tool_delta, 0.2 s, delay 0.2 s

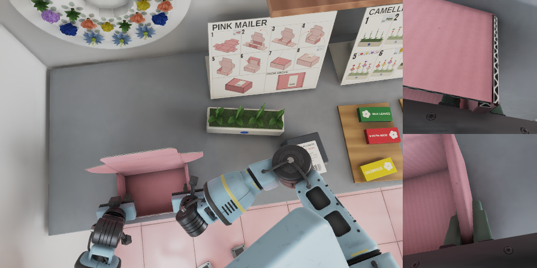R -39 986 86, -8 86 50, 99 1 15, 9. L -265 988 49, -6 87 49, -99 1 -15, 20. Base. Camera 1015, 0 96 27, 100 0 0

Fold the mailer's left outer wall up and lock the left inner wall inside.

R500500503500502500498 L500501489500498500526 B500500500
